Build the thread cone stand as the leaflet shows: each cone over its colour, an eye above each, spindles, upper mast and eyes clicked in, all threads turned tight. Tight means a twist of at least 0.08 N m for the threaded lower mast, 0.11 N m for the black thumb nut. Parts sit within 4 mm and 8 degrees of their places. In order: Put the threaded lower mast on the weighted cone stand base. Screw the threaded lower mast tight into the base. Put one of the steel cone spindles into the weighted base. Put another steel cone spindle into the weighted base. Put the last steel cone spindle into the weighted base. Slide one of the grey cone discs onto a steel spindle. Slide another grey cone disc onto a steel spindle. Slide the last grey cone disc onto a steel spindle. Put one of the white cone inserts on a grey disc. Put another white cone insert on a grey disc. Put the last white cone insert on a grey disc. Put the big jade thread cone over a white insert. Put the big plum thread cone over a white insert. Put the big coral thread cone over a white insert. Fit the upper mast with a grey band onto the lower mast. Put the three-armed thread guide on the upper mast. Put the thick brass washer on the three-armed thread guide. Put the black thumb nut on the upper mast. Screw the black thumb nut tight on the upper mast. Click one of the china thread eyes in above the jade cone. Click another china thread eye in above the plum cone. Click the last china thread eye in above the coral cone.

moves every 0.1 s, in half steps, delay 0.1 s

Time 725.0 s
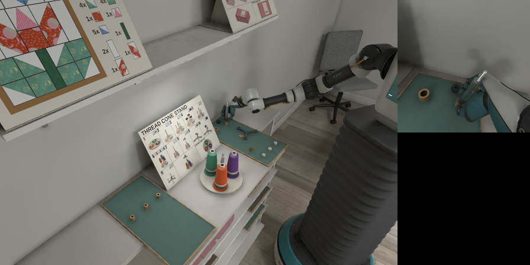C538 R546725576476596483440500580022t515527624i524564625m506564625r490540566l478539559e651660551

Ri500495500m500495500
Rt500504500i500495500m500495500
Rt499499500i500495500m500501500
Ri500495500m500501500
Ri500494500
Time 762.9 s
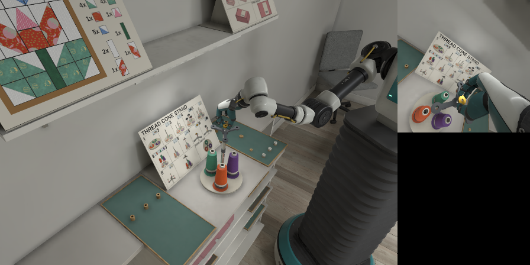C538 R532658466500600500427500569016t514530624i524560625m506562625r490543556l478541551e621643469

hold
hold
hold
Rt499509498
hold
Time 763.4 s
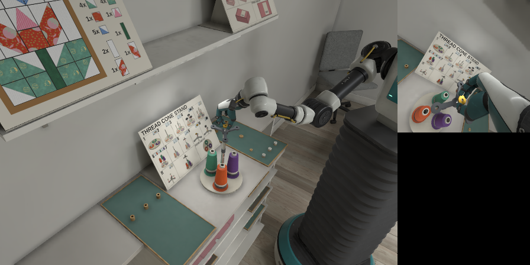C538 R532658466500600500427500568016t515530624i523560625m506562625r490543556l478541551e621643469

R505496499
hold
R505496499t500506499i500499500m500495498
Rl501500500
Rl501500501
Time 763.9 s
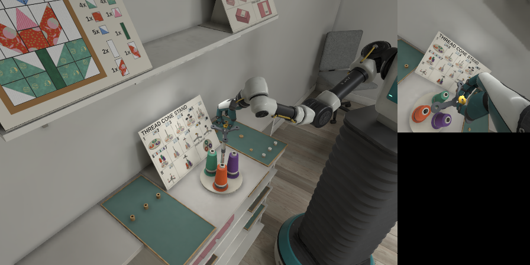C538 R532658466500600500427500568016t514530624i523561625m506562625r490543556l478541551e621643469

Rr500500501
hold
R504500498
R502504497
R502506497
R504506498
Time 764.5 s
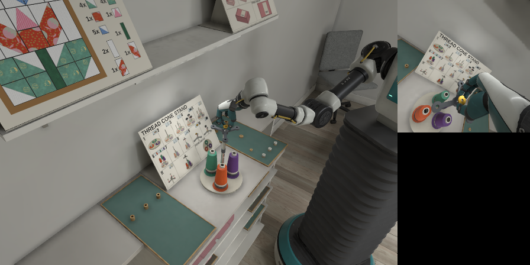C538 R532659466500600500427500569016t514530624i523560625m506562625r490543557l478541552e621644469

R504504498
R503504499
hold
R503500499
hold
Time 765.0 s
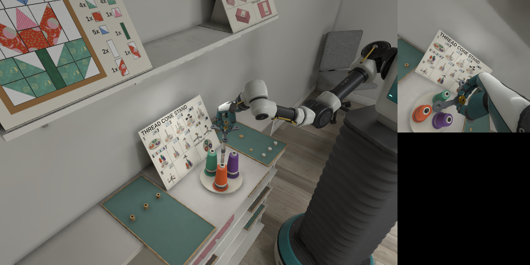C538 R532661466500600500427500568016t514529624i523560625m506562625r490543557l478541552e622644469

hold
R503504499
R504510498t500505499m500496499
Rt500502500m500499500
Rt500499500i500501500m500501500
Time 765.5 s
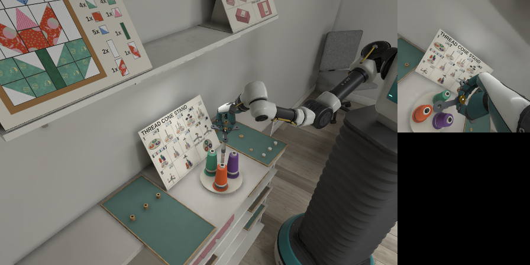C538 R532662466500600500427500568016t514530625i523560625m506562625r490543557l478541552e622645469

Rt500496500i500504500m500503500
R503498499t500494500i500506500m500506500
Rt500493500i500511501m500510500r500500502l500500502
Rm500510501r500497504l500500503
Ri500506501m500508501r500497504l500500504
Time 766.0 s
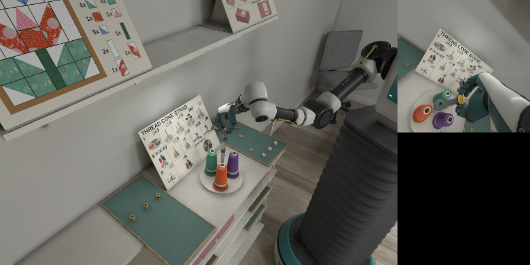C538 R532663466500600500427500568033t514523625i523570625m506571625r490542559l478541554e622645469

Rt501500500i500503500m500501500r500499503l501498505
Rm500498500r500500502l501498503
Rr500500502l501499503
Ri500499500r500500502
R504490498t500497500i500502500m500502500r500500502l500500501
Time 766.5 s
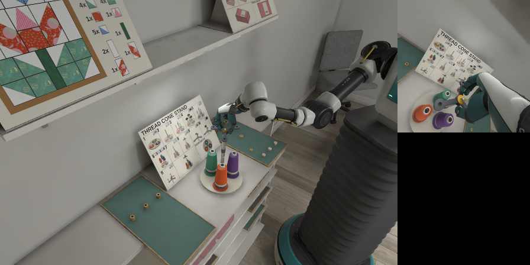C538 R532663466500600500427500568034t515523624i523572625m506572625r490540564l479540559e622645469

R504470500r500500502
R509450505500498500500
R525450528502494501500
R544468555504486500500
R548504582507476499500
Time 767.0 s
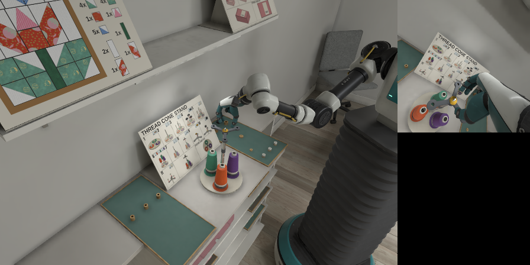C538 R536655471500600501424499565039t515520624i523575625m506574625r490540566l479539559e622647471

R535532596510468499500
R525554602510464499500
R518558602510462499500
R515560598510462499500
R515560598512462500500
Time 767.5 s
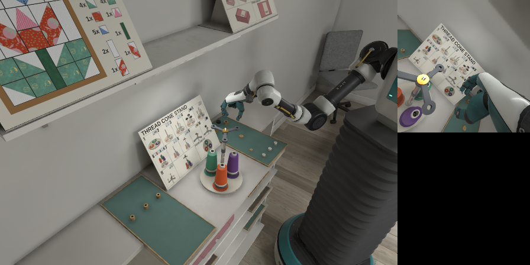C538 R542667496499600508408496540039t515520624i523575625m506574625r490540566l479539559e630664494

R515560598511462501500
R517560599511462501500
R516558597509464500500
R517560599510462499500
R515558598510462499500
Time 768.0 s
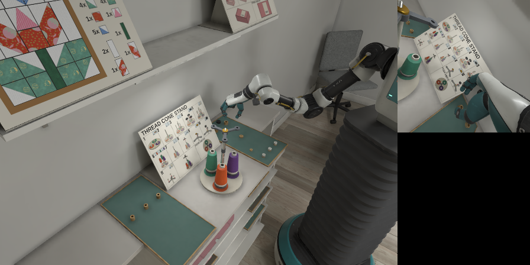C538 R545683521495598517400494508039t515520624i523575625m506574625r490540566l479539559e643668530

R517560599509462500500
R515560598509464500500
R514560600511464501500
R514560600511462501500
R515560598509462500500
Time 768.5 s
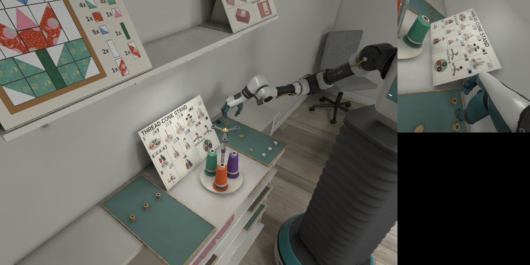C538 R548698546489597523403495475040t515520624i523575625m506574625r490540566l479539559e655653560

R514562600510462499500
R514560600509464500500
R515556596509466500500
R514552589509468500500
R510546575509470500500
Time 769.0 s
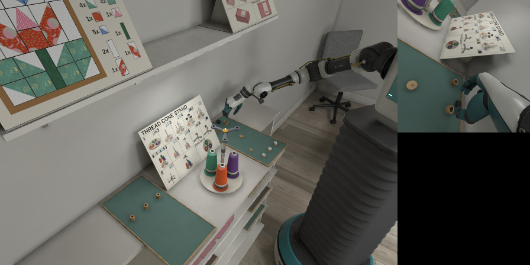C538 R551713571482595526415498447040t515520624i523575625m506574625r490540566l479539559e656643569

R509534558507476499500
R506518533504486500500
hold
hold
hold
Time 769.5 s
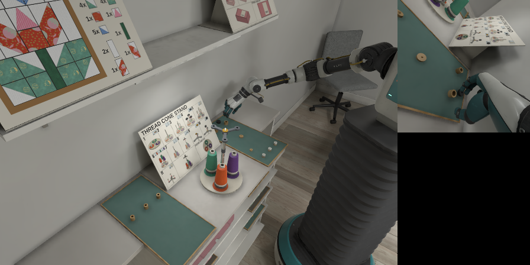C538 R552718579479594527421500438040t515520624i523575625m506574625r490540566l479539559e654643568

hold
hold
hold
R500498496
hold
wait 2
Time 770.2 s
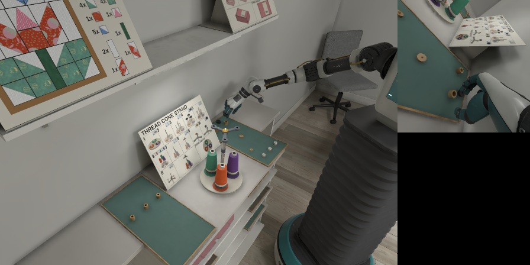C538 R552719579479594527421500438040t515520624i523575625m506574625r490540566l479539559e654644568

B498498503
B494493510
B488486521
B483480530
B480476535
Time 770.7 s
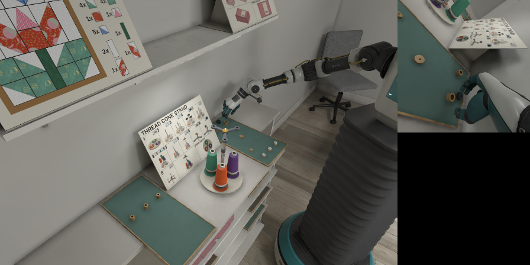C538 R548718576478594526425500434040t515520624i523575625m506574625r490540566l479539559e650644571

R503496502 B479475536
B481477533
B486483525
B492490514
hold
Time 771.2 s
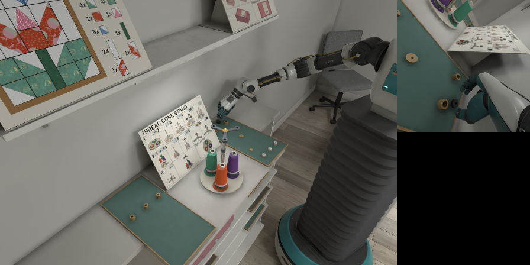C538 R541719574475594523432500427040t515520624i523575625m506574625r490540566l479539559e643644578

hold
hold
hold
hold
hold
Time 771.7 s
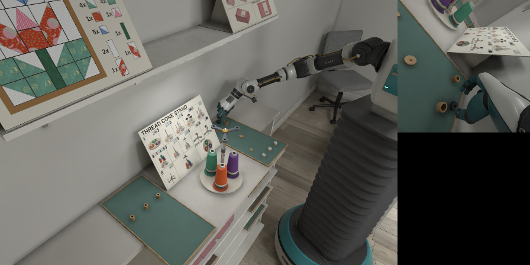C538 R541718573475594523432500427040t515520624i523575625m506574625r490540566l479539559e643644578

hold
hold
R493490508500496500500
R482486520500490500500
R474490529502488501500
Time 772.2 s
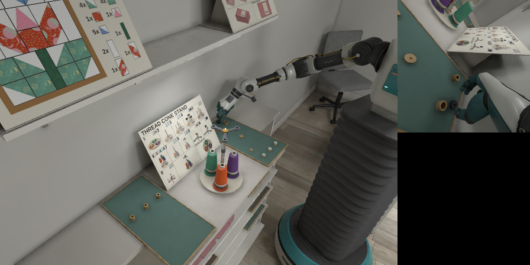C538 R539718576475594522434500425040t515520624i523575625m506574625r490540566l479539559e641643577

R476502526502488501500
R485514514500492500500
R496520502
R504514498
hold
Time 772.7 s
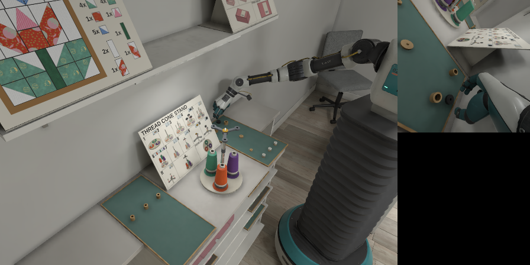C538 R536721579473594521438500421040t515520624i523575625m506574625r490540566l479539559e633645569

R504494498
hold
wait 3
R503494499
hold
hold
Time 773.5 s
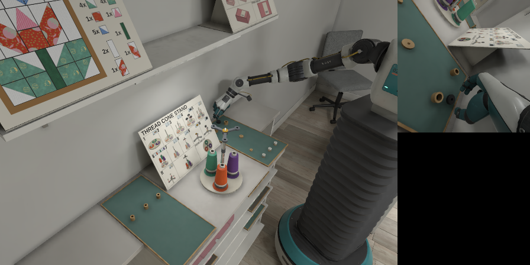C538 R536721579473594521438500421040t515520624i523575625m506574625r490540566l479539559e633645569

hold
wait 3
R505510496
R503528495502500501500
R503540495
R501536494
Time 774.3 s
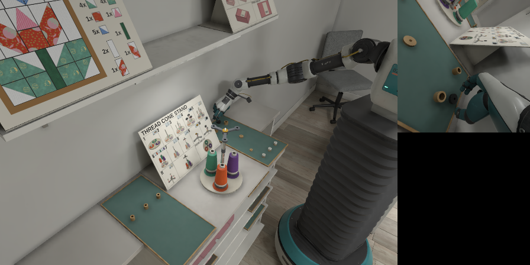C538 R535726580473594521438500421040t515520624i523575625m506574625r490540566l479539559e630647564

R502524497
R506514494e444472452
Re464478470
R508496493
hold
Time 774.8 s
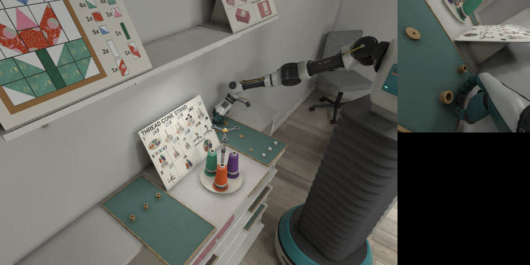C538 R535731579473594521438500421039t515520624i523574625m506574625r490540566l479539559e620643555

hold
hold
hold
R506494501501508498500e529522521
R508494498500514500500e553540540
R511496493500512500500
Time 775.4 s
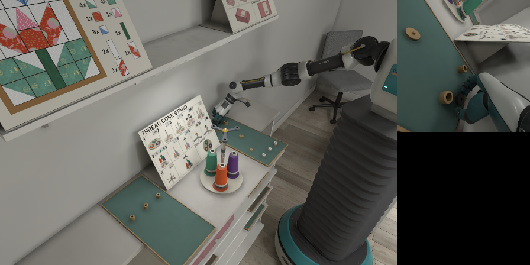C538 R535731580474594522436501423040t515520624i523575625m506574625r490540566l479539559e625647558

R511498493500508500500
R507498495500506500500
Ri501499500
R505498496
Rt500506500i501496500m500495500
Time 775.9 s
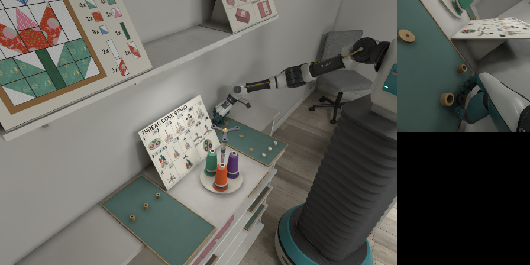C538 R536731579475594523432500427039t515520624i523574625m506574625r490540566l479539559e629649561

hold
Ri500496500m500495500
Rt500504500i500495500m500495500
Rt500504500m500495500
Rt500504500i500495500m500495500
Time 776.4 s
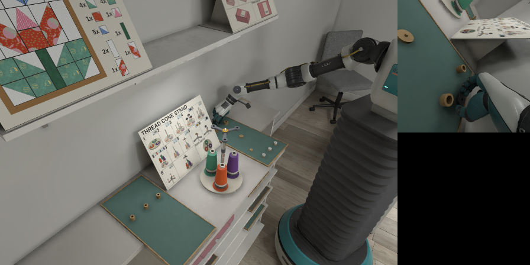C538 R535731579475594523432500427028t515526625i523572626m506567625r490540566l479539559e629649561

Rt500500499i500494500m500499500
Ri500494500
Ri500493499
Rt500499500i500491499
Rt500498500
